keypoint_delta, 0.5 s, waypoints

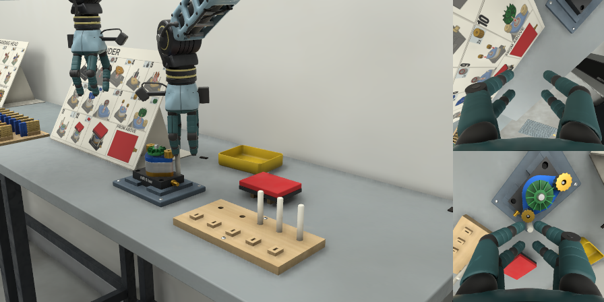R -86 280 945, 2 100 3, -1 -3 100, 12, tips 18 -13 130, 19 16 131, -19 14 130, -19 -14 130. L -315 188 1131, 0 100 0, -13 0 -99, 44, tips 19 30 131, 19 -30 131, -19 -31 131, -19 30 131. Base. Camera 1258, 0 29 96, 100 1 0

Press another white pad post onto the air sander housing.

R501483500499500496499500506t500496501i500501500m500503500r500497501 L500500500501500505500500496t500499500i500500500m500500500r500500500 B500500500
